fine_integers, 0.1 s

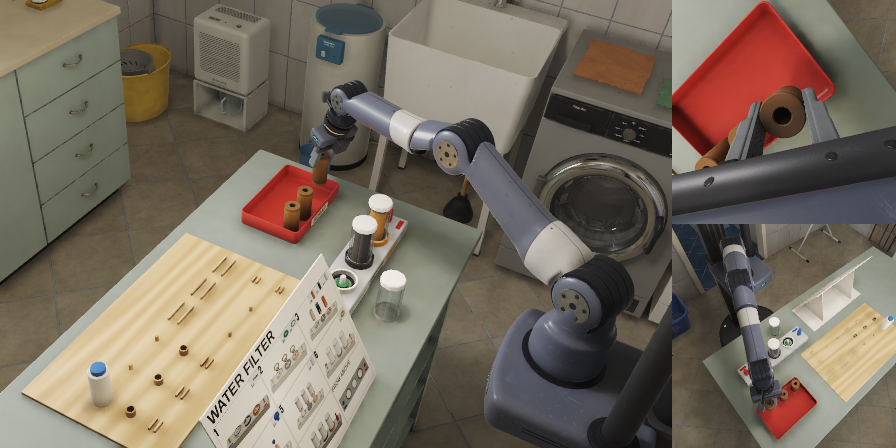R 746 -312 136, 30 -14 -94, -42 -91 0, 37. Base. Camera 151 1101 1198, 27 -72 -64, -90 -43 10
74639,-31167,13622,29594,-6512,4984,3731,0,0,0

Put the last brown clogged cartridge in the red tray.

74630,-31081,13385,29593,-6512,4991,7,3,-17,0
